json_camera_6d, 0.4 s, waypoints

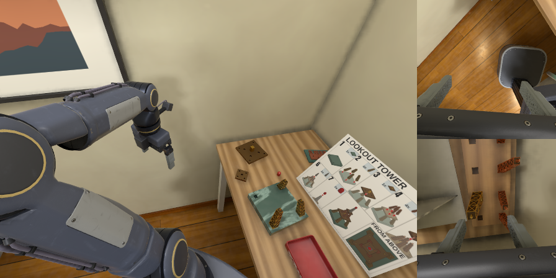R 785 610 300, 11 70 71, 97 -23 8, 66. L -165 56 611, 0 71 71, 82 41 -41, 110. Base. Camera 801, 0 -71 -71
{"right": {"position": [0.785, 0.610, 0.300], "rotation": [-0.218, -0.681, 0.699, 0.970, -0.230, 0.078], "gripper": 0.066}, "left": {"position": [-0.165, 0.056, 0.611], "rotation": [0.578, -0.577, 0.577, 0.816, 0.408, -0.409], "gripper": 0.110}, "base": [0.000, 0.000, 0.000]}

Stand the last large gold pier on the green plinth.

{"right": {"position": [0.783, 0.625, 0.309], "rotation": [-0.217, -0.679, 0.701, 0.970, -0.233, 0.075], "gripper": 0.066}, "left": {"position": [-0.165, 0.056, 0.611], "rotation": [0.578, -0.578, 0.577, 0.816, 0.407, -0.410], "gripper": 0.110}, "base": [0.000, 0.000, 0.000]}
